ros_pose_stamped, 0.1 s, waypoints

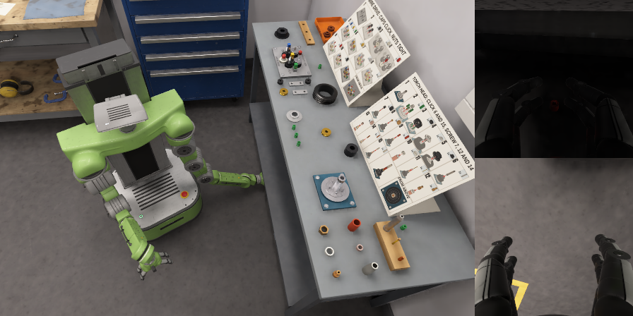R 429 -161 267, 0 0 -100, 0 100 0, 126, tips 18 -74 147, 18 74 147, -18 74 147, -18 -74 147. L 245 744 54, 28 93 -24, 96 -29 0, 36, tips 19 26 147, 18 -26 147, -18 -26 147, -18 26 147. Base. Camera 916 -38 1761, -46 30 -83, 52 86 2
right_pose: {position: {x: 0.4293, y: -0.1605, z: 0.2668}, orientation: {x: 0.001, y: -1.000, z: -0.001, w: 0.002}}
right_gripper: {position: 0.1261}
right_thumb: {thumb_x: 0.0184, thumb_y: -0.0738, thumb_z: 0.1467}
right_index: {index_x: 0.0184, index_y: 0.0737, index_z: 0.1467}
right_middle: {middle_x: -0.0184, middle_y: 0.0737, middle_z: 0.1467}
right_ring: {ring_x: -0.0184, ring_y: -0.0737, ring_z: 0.1467}
left_pose: {position: {x: 0.2449, y: 0.7439, z: 0.0539}, orientation: {x: -0.632, y: -0.470, z: -0.493, w: 0.369}}
left_gripper: {position: 0.0360}
left_thumb: {thumb_x: 0.0185, thumb_y: 0.0259, thumb_z: 0.1470}
left_index: {index_x: 0.0184, index_y: -0.0261, index_z: 0.1468}
left_middle: {middle_x: -0.0184, middle_y: -0.0259, middle_z: 0.1466}
left_ring: {ring_x: -0.0184, ring_y: 0.0259, ring_z: 0.1467}
base: {forward: 0.0000, left: 0.0000, turn_left: 0.000}

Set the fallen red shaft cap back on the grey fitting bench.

right_pose: {position: {x: 0.4294, y: -0.1600, z: 0.2676}, orientation: {x: -0.003, y: -1.000, z: -0.002, w: 0.001}}
right_index: {index_x: 0.0184, index_y: 0.0736, index_z: 0.1467}
right_middle: {middle_x: -0.0184, middle_y: 0.0736, middle_z: 0.1467}
right_ring: {ring_x: -0.0184, ring_y: -0.0736, ring_z: 0.1467}
left_pose: {position: {x: 0.2449, y: 0.7438, z: 0.0533}, orientation: {x: -0.632, y: -0.470, z: -0.493, w: 0.369}}
left_gripper: {position: 0.0359}
left_middle: {middle_x: -0.0184, middle_y: -0.0260, middle_z: 0.1465}
left_ring: {ring_x: -0.0184, ring_y: 0.0259, ring_z: 0.1466}
base: {forward: 0.0005, left: 0.0005, turn_left: 0.000}
